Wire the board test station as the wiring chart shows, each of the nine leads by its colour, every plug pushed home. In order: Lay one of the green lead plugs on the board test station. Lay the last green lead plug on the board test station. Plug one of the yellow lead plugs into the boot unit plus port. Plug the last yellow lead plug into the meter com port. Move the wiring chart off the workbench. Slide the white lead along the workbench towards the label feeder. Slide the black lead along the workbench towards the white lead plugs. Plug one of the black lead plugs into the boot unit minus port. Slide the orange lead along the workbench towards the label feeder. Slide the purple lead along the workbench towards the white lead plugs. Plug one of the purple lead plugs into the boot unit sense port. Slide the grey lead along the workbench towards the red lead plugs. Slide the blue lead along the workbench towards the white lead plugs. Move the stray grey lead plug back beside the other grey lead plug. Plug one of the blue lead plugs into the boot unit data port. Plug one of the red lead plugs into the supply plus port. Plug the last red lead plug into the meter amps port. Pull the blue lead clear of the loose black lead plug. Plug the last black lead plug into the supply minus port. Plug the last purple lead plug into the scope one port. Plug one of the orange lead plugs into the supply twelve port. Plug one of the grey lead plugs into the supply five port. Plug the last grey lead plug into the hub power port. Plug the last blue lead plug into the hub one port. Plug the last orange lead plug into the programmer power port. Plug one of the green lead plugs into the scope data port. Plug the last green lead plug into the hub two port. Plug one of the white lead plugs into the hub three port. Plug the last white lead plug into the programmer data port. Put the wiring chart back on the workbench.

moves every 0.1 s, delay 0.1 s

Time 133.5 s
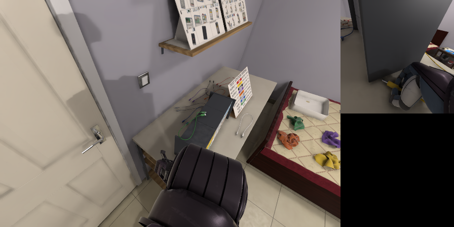C544 R512710354498588547600500504003t515526591i516545592m505536562r491534556l482533550e513628288 E435544

Rt502519490i503483488m500500497l501500498
Rt502517491i503484489m500500497r500500498l501500498
Rt501512495i502488493r500500498
Rt501508496i501491495m500500497r500500498l500500498
Rr500500498l500500498
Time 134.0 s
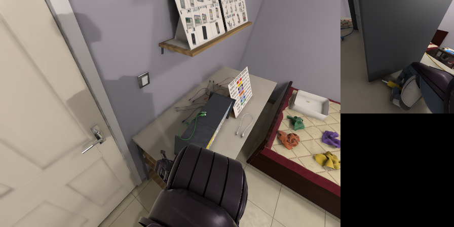C544 R512710354498588547600500504000t514528590i516546592m505537558r492534552l483533547e513628288 E435544

Rm500500497r500500498
Rt503509495r500500498l500500498
Rt503511495m500500498r500501498l500501498
R500499499
R503486496499498501500
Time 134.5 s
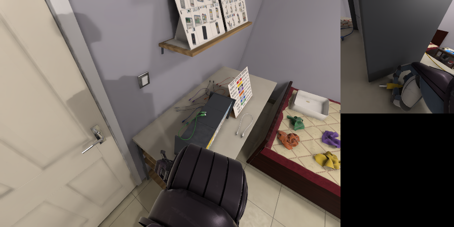C544 R512710354498588547600500504000t513527591i522544592m505537554r492534549l482533544e513628288 E435544

R508470492497497503500m500501499r500501499l500501499
R517462482495495506500t503512494i495491494e552500463
R528466472494492509500t504513493i496490493
R537473464492490511500t504515492i497488492r500501499l500501500
R541478461491490511500t504517490i499485489
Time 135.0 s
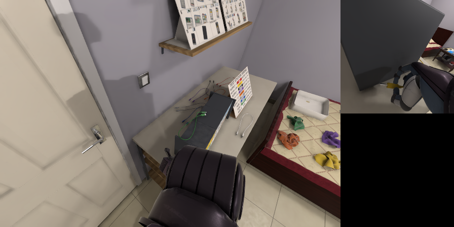C544 R518698347489590541599507510001t512528591i519545592m505537553r492535548l482535543e531628275 E435544

R541480461490490511500t504518489i503482486e565468472
R540481461488490511500t503519488i504480484e573455487
R542481463487489511500e572446498
R545480466486490511500e562443499
R546478476486491510500e548447500
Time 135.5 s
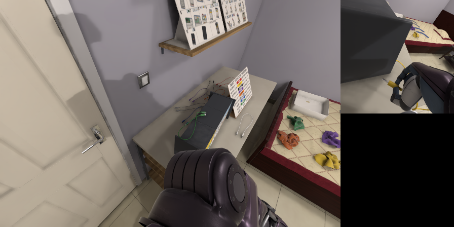C544 R539687326465592518592531524000t513528591i516545593m505538553r492536547l482535543e569605263 E435544

R547474491485491508500e534456503
R543472512486492507500e522470513
R536474533486492507500t501515492i503484488e511486527
R526479547487493506500t500510495i502488492m500501499r499501499l500500499e503496544
R518485553488494505500t500509495i502489492e497498556
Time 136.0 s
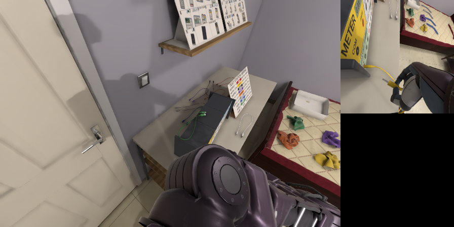C544 R559676327453588493584547527000t513528591i516545593m505538553r492536547l482535543e578593268 E435544

R507496546491496503500e492501554
R496510530494497502500t501510495i502488492
R490515515t501513494i502487491m500499501l500500501
R493510505t502515493i503485489r500500501
Rt501513493i503486489
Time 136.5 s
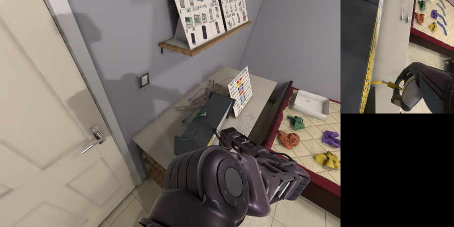C544 R561676345449583478579556525001t511528591i516545592m505538552r491537546l481535542e574595288 E435544

Rt501509496i502489493
hold
hold
hold
R497500499
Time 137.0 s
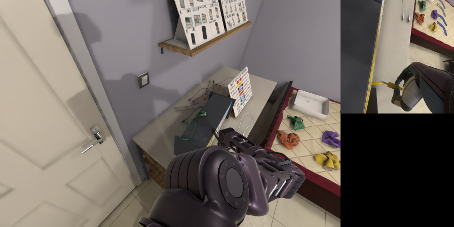C544 R561677345449583478579555525001t511528591i516545593m505537553r491537547l481535543e574595288 E435544

hold
hold
hold
R504500498504492505500
R507500497508485510500
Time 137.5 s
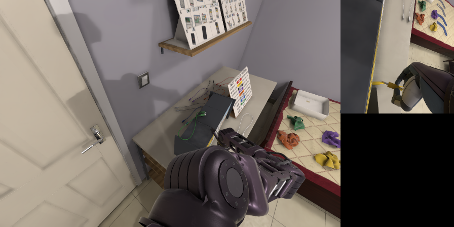C544 R561677345449583478579556526001t511528591i516545593m505537553r491537547l481535543e574595288 E435544

R503500500509481512500t501511495i502488491l501500500
R494500505508483512500t501510496i502489492
R491500507505489508500t501511495i502488491
R494499504t502509496i501490493
hold
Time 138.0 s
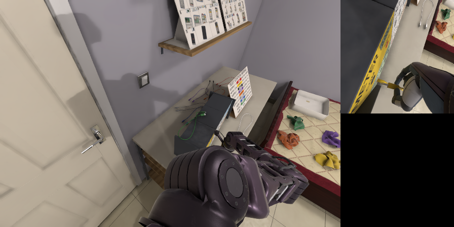C544 R560677346441576473559563550001t510528591i517545593m505537553r491537547l482535543e574596286 E435544

hold
hold
hold
R503500496
R508500493
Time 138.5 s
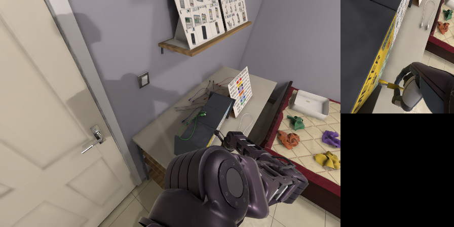C544 R560677346441576473559563550001t510528591i517545593m505537553r491537547l482535543e574596286 E435544

R512499490
R511499491
R507499494
hold
hold
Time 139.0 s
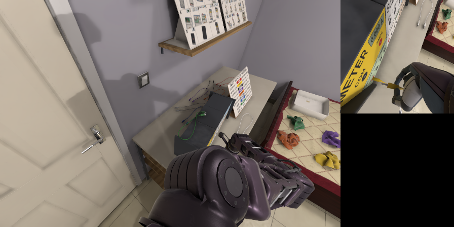C544 R565677343441576473559563550001t510528591i517545593m505537553r491537547l482535543e575595283 E435544

hold
R494500503
R490501506
R487501508
R487501508
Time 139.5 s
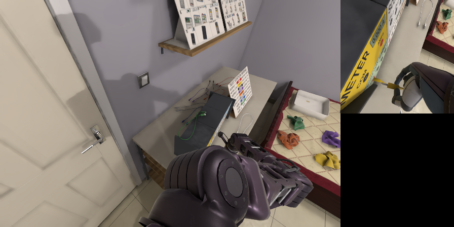C544 R563678345441576473559563550001t510528591i517545593m505537553r491537547l482535543e574596285 E435544

R487501508
R487501508
hold
R496500502
hold
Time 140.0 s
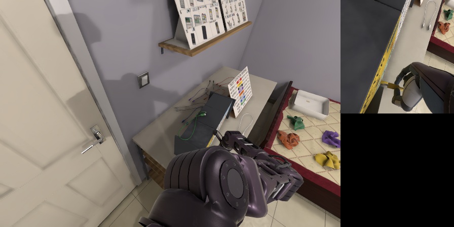C544 R559678348441576473559563550001t510528591i517545593m505537553r491537547l482535543e573597287 E435544

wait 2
R498499499
R497499500
R496500500
R495500501
R495499501
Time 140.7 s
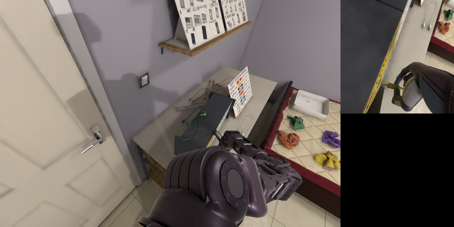C544 R558678348441576473559563550001t510528591i517545593m505537553r491537547l482535543e573597288 E435544

R496499502
R496498502
R496496501501500501500
R496495501
R497497500501500501500
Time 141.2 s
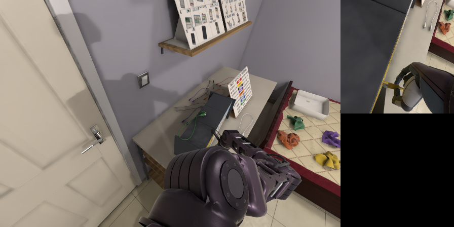C544 R557677349440576474558563551001t510528591i517545593m505537553r491537547l482535543e573597288 E435544

Rt502510496i501489492
Rt503512494i502487490
R498499500t502510496i501489492r500500499
Rt503512495i502487490
R497498500501501500500t503509496i502489492
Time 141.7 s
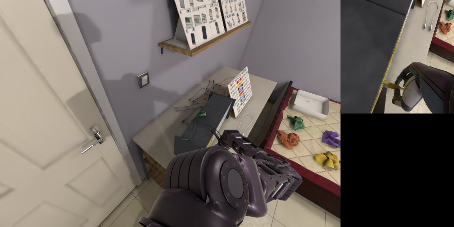C544 R556677349440576474558563551001t510528591i516545593m505537553r491537547l482535543e573597288 E435544

R496497502503502501500t503511495i502487491
R494496503504502502500t503510495i502488491
R493497503504502504500t503512494i503486489
R492498503505500506500t504514493i503484487
R491499503506499506500t504516492i503483485
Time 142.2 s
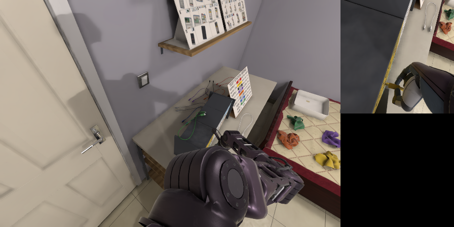C544 R555676351437574479557563552000t509528590i516545593m505537553r491536547l482535543e572598286 E435544

R491499503505499505500t504518491i504481484
R490498504503500503500t505518490i504480482
R489498504502500502500
R488497505
Rt506517492
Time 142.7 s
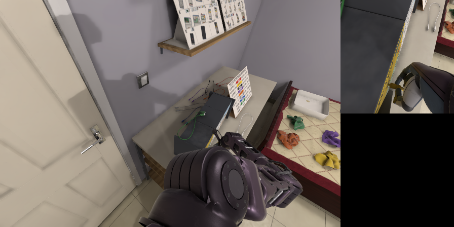C544 R553676351433572483553563556000t508529590i516545593m505537553r491536547l482535543e571599284 E435544

hold
hold
R493498501t504509496i502487491
R497498499t500501499i500498499
R499498498t500498500i500502500
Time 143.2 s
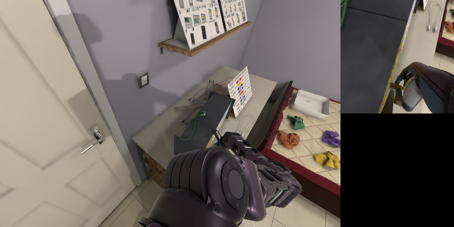C544 R552676351432572483553563556000t507529589i516546593m505537553r491536547l482535543e571600284 E435544

R499498498t499496500i499504499
R501500496500500501500t501492501i499509499m500500502r500500501l500500501
R504500495501500501500t504494501i499509499m500500505r500499503l500498502
R506501495501501502500t506499501i499505499m500498506r500497504l501498505
R507500495501501502500t506502500i500501499m500499506r500499503l500499503
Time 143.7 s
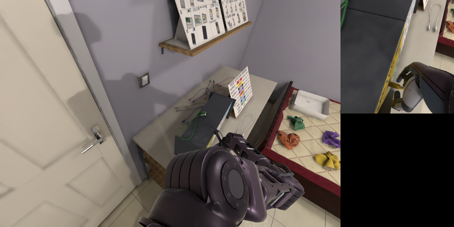C544 R554676350431571484552564557011t510523590i515556592m505537557r491535549l482534545e572600282 E435544

R506500495501501502500t504502500i500498500m500500505r500498504l500500502
R505500495502501501500l500500501
R503500497i500499500r500499503l500500501
Rl500500501
R499499499r500500502l500500501
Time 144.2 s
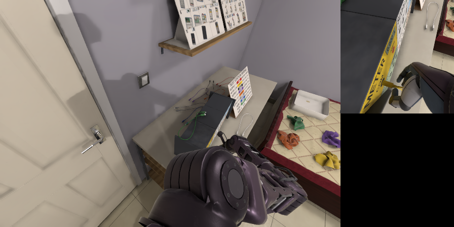C544 R557676349429569486551564558008t514525590i515555592m505537562r491533555l481534548e572600280 E435544

Rl501500501
Rl501500501
R498500499t501504500i501495500r500501501l501499502
R496500500
R495499500i500495500
R496499500t500502500i500495500
Ri500495500
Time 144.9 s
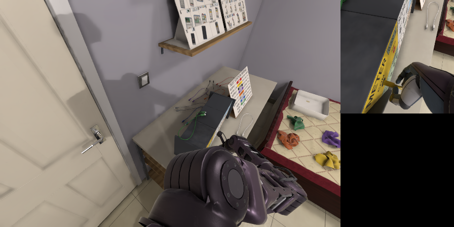C544 R556676349429569486551564558002t515529590i515549592m505537562r492534556l482533550e572600280 E435544

Rt500496500i501495500
Rt500498500
Rt500506497i501493496m500500499r500500498l500500499
Rt502515493i503488491m500500497l500500498
Rt502519489i504484487r500500497l501500498
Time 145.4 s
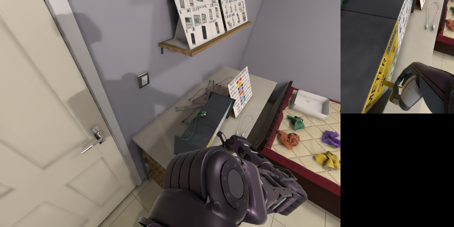C544 R556676349429569486551564558000t515530589i516544591m505537561r492534555l482533550e572600280 E435544

Rt502514493i503487491m500500497l501500498
Rt501509496i502491495m500500497r500500498l501501498
Ri502492495r500500498
Ri502491495m500500497r500500498l500500498
R498499500499502499500r500500498l500500498
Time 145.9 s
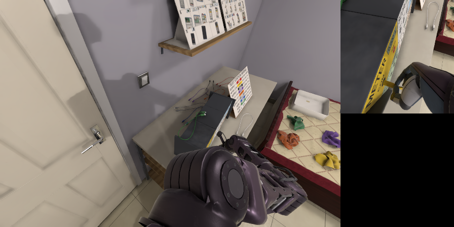C544 R556676349429569486551564558000t514530590i516544592m505537557r492534552l483533547e572600280 E435544

R497499500498504498500
R496499501498504498500t502511495i503489493m500500498r500500498l500500498
R494499502t502513493i503487491r500500498l500501498
R493499503t502515492i503486490m500501498
R491499504t503516491i504484488r500501498
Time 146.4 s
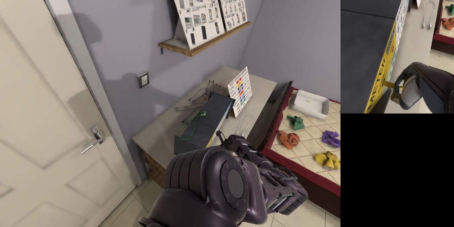C544 R555676349430571488555564554000t514531590i516545592m505537553r492534549l482534543e572600281 E435544

R490499505t503518489i504482486l500501499
R488499506t504519488i505482485
Rr500501499
hold
hold
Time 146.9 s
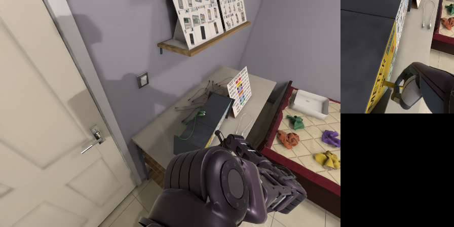C544 R554676350430571487555564553000t514532590i516545593m505538553r492535547l482535543e571600282 E435544

R492499504t503516490i504483487m500500501r500501500l500500501
R495499502t502507496i502493494m500499504r500499503
Rt501497500i500505498m500498507r500499507l501498504
Rt501492502i499509499m500500505r500499505l501498506
Rt500491502i498509500m500500505
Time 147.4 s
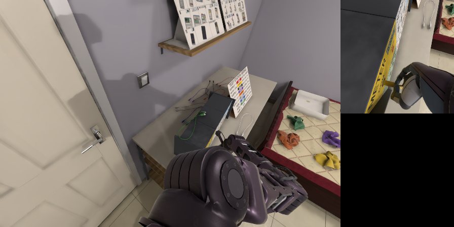C544 R555676349430571488555564553000t514532589i516547591m505536558r492534551l482534545e572600281 E435544

R496499502t501490503i498507501m500500504r500500502
Rt503490503i499502500
Rt502496501l500500501 B497498500
Rt500501500i500499500r500500501 B490494501
Rr500500501 B479487503
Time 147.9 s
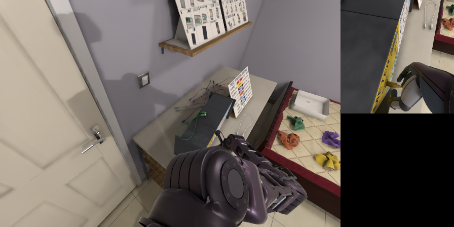C544 R556676350430571488555564554011t515522591i514555591m505536562r492534554l482533550e574600281 E435544

B467480505
Rt500501500 B458474507
B452470508
B447467509
B446466510
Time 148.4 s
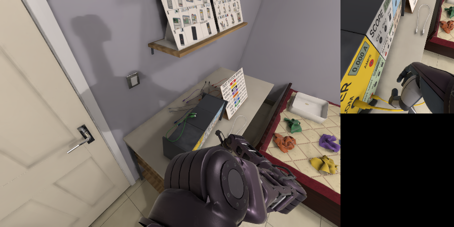C544 R555676350430570488555564554009t514524591i515555592m505536562r492534555l482533550e572600281 E435544

B446465510
B449467509
B454472508
B462477507
B473483505
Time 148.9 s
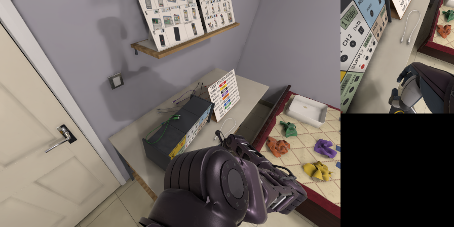C544 R554676350430570488555564554009t514524591i515555592m505536562r492534555l482533550e569600280 E435544

B483489503
hold
B497495501
B495488501
B490478503
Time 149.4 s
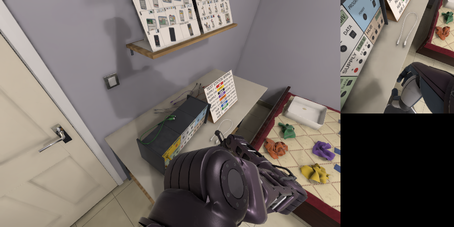C544 R555676350430571488555564554009t514524591i515555592m505536562r492534555l482533550e573600281 E435544

B487470504
B483463504
B480457505
B478452506
B477448506
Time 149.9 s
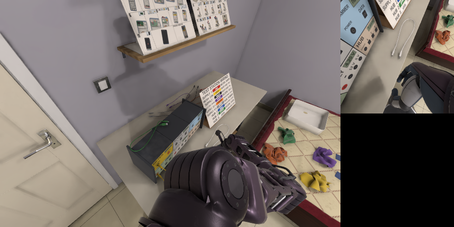C544 R555676350430570488555564554009t514524591i515555592m505536562r492534555l482533550e571600279 E435544

B475446506
B474444507
B474443507
B475444507
B475446507
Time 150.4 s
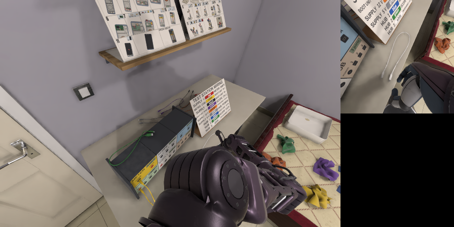C544 R555676350430570488555564554009t514524591i515555592m505536562r492534555l482533550e572600281 E435544

B477450506
B479454505
B482460505
B485467504
B488474503
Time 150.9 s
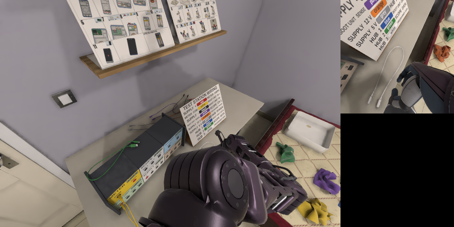C544 R554676349430570488555564554009t514524591i515555592m505536562r492534555l482533550e572600280 E435544

B492482502
B496490501
B498495501
B496493501
B491485502
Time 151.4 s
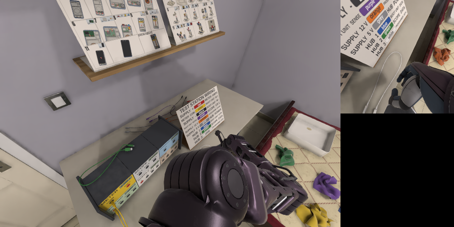C544 R555676350430571488555564554009t514524591i515555592m505536562r492534555l482533550e573600281 E435544

R501501501 B486475504
B482468505
B479461505
B475454506
B473450507
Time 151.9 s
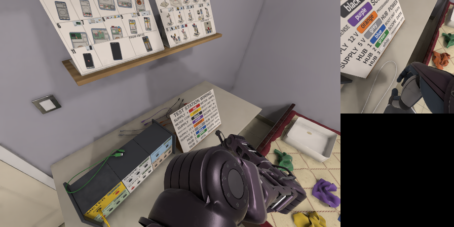C544 R555676350430570488555564554009t514524591i515555592m505536562r492534555l482533550e573600281 E435544

B471447508
B469444508
B469443508
B469443508
B471446508
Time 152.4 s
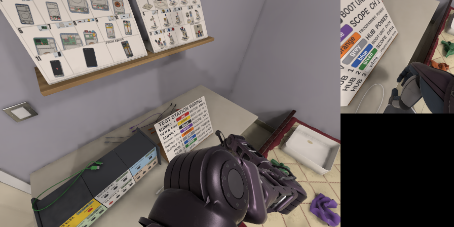C544 R555676350430570488555564554009t514524591i515555592m505536562r492534555l482533550e570600279 E435544

B472449508
B474452507
B477458506
B481465505
B485472504
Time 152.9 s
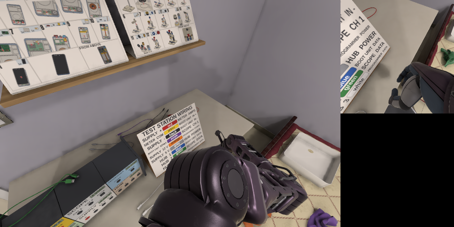C544 R554676349430570488555564554009t514524591i515555592m505536562r492534555l482533550e571600280 E435544

B489479503
B493488501
hold
hold
hold
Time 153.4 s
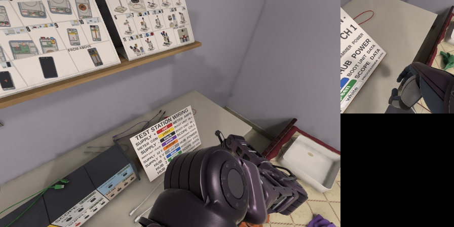C544 R554676349430570488555564554009t514524591i515555592m505536562r492534555l482533550e572600280 E435544

hold
hold
hold
hold
hold
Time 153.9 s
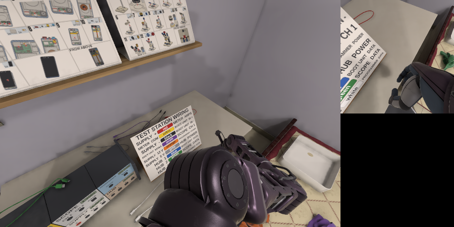C544 R555676350430570488555564554009t514524591i515555592m505536562r492534555l482533550e572600281 E435544

R484484507499491498500
R471469515499482496500
R462460521499475494500
R462459521498473494500e501482534
R461459520499471494500
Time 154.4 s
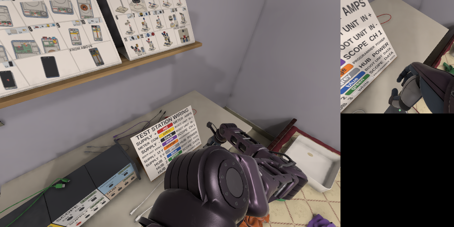C544 R545665355440574471544562565009t514524591i515555592m505536562r492534555l482533550e574595288 E435544

R461459520500470494500
R460460520500468493500
R458462521501467493500
R457464522502466493500
R455466523503466493500
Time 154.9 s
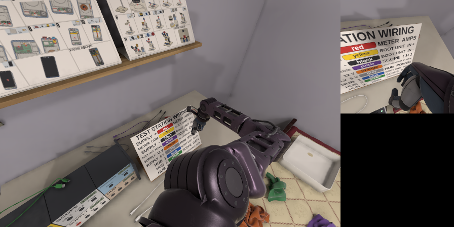C544 R525644365476580446507557582009t514524591i515555592m505536562r492534555l482533550e569582313 E435544

R454469523504467493500
R452472524504468494500
R451476524504469495500e460468543
R450479524505470496500e456461541
R449482524505472497500e448449539
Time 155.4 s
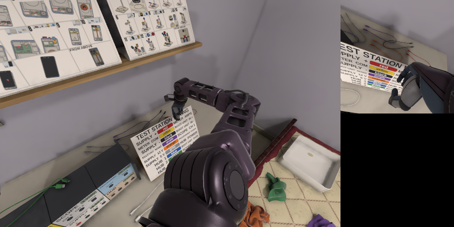C544 R503631377514584448468553578009t514524591i515555592m505536562r492534555l482533550e551568334 E435544

R452487523505475498500e438437535
R465499519505482499500e439443524
R477513512504488499500e447468515
R489514505503494500500
R496508501
